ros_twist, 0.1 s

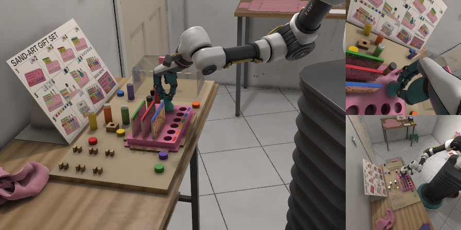R 377 -483 938, 2 -3 -100, 58 -82 3, 11, tips 15 32 124, 24 58 126, 6 58 125, -10 43 56, -22 42 51. Base. Camera 646 716 1541, -20 -85 -48, -96 26 -5

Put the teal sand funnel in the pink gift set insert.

twist: {linear: {x: -0.005, y: 0.001, z: -0.021}, angular: {x: 0.00, y: 0.00, z: 0.00}}
gripper: {position: 0.000}
thumb: {thumb_x: 0.000, thumb_y: 0.000, thumb_z: 0.000}
index: {index_x: 0.000, index_y: 0.000, index_z: 0.000}
middle: {middle_x: 0.000, middle_y: 0.000, middle_z: 0.000}
ring: {ring_x: 0.000, ring_y: 0.000, ring_z: 0.000}
little: {little_x: 0.000, little_y: 0.000, little_z: 0.000}
cmd_vel: {linear: {x: 0.000, y: 0.000}, angular: {z: 0.00}}
